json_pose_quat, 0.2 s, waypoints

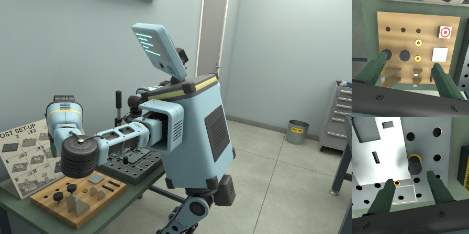R 383 -103 81, -1 -5 -100, 100 4 -1, 57. L 378 407 206, 14 -3 -99, -21 -98 0, 80. Base. Camera -402 1018 719, 40 -85 -35, -89 -45 6
{"right": {"position": [0.383, -0.103, 0.081], "rotation": [0.016, 0.692, 0.721, -0.020], "gripper": 0.057}, "left": {"position": [0.378, 0.407, 0.206], "rotation": [0.007, 0.992, -0.104, 0.070], "gripper": 0.080}, "base": [0.000, 0.000, 0.000]}

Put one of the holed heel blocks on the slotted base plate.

{"right": {"position": [0.394, -0.154, 0.076], "rotation": [0.032, 0.676, 0.735, -0.035]}, "left": {"position": [0.379, 0.407, 0.207]}}
